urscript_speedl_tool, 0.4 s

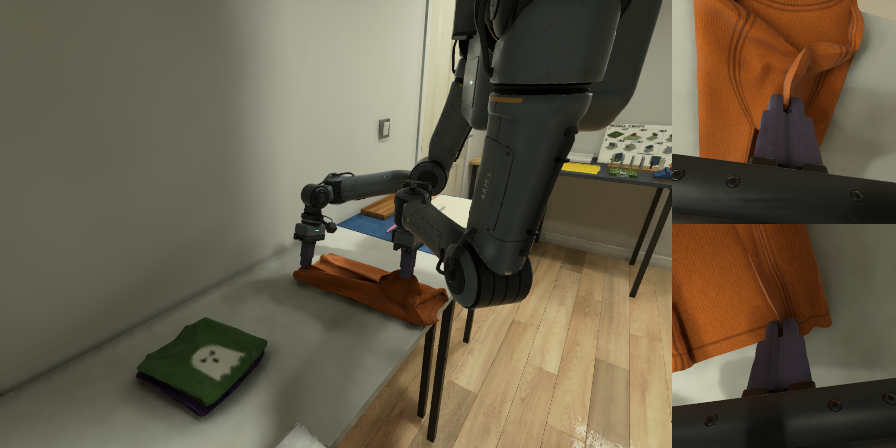R -106 510 888, -18 95 -24, -55 -30 -78, 2. L 175 464 742, -6 99 -9, -58 -11 -81, 4. Base. Camera 1393, -1 40 92, 100 3 0

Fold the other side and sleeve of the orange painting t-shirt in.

speedl(in_tool([0.000, -0.026, 0.007, -0.05, 0.01, 0.00]), a=5) # right
rq_move(255) # right
speedl(in_tool([0.001, -0.031, 0.048, 0.07, 0.00, -0.02]), a=5) # left
rq_move(255) # left
set_base([0.000, 0.000, 0.000])
